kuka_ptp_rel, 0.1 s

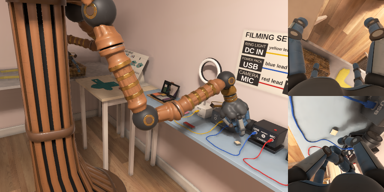R joints 47 22 -39 99 4 -94 20, 722 -455 79, 34 -21 -92, 83 -40 40, 0, tips 0 33 117, 20 0 179, 0 -7 151, -20 0 179. L joints 40 57 86 98 -57 -98 -45, 72 831 107, 0 0 -100, 0 -100 0, 195, tips 0 110 179, 110 0 179, 0 -110 179, -110 0 179. Torso joints 384. Camera -146 -1084 599, 43 83 -35, 90 -44 5

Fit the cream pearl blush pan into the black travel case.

R: PTP_REL {A1 0.43, A2 0.47, A3 0.00, A4 -1.13, A5 2.27, A6 0.42, A7 -3.71}
R: GRIP(0.5)
